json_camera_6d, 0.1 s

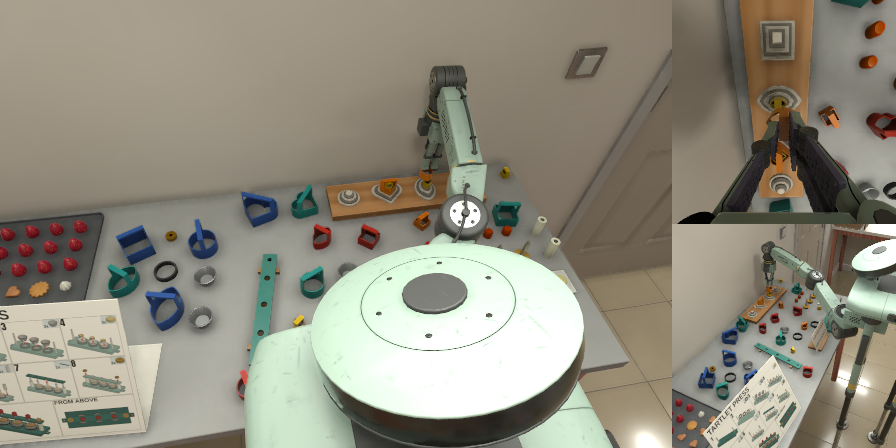R 255 -173 1239, -2 66 75, 16 75 -65, 12. Base. Camera 969, 1 -65 -76
{"arm": {"position": [0.255, -0.173, 1.239], "rotation": [0.988, -0.105, 0.117, 0.156, 0.746, -0.647], "gripper": 0.012}, "base": [0.000, 0.000, 0.000]}

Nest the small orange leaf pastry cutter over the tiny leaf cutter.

{"arm": {"position": [0.263, -0.176, 1.252], "rotation": [0.986, -0.118, 0.116, 0.165, 0.750, -0.641], "gripper": 0.010}, "base": [0.000, 0.000, 0.000]}
